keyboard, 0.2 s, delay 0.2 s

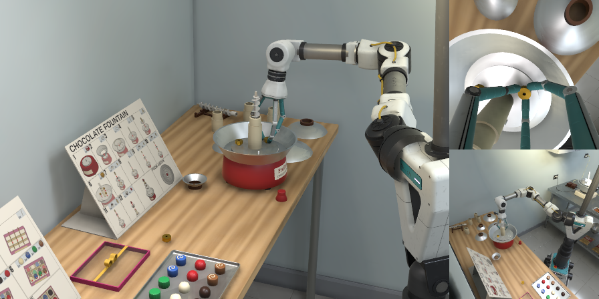R 143 954 2174, -12 99 -9, 92 8 -37, 18, tips 0 -14 197, 14 4 198, -13 11 198. Base. Camera 1078, 0 42 91, 100 0 0

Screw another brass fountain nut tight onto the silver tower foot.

> e3 x14
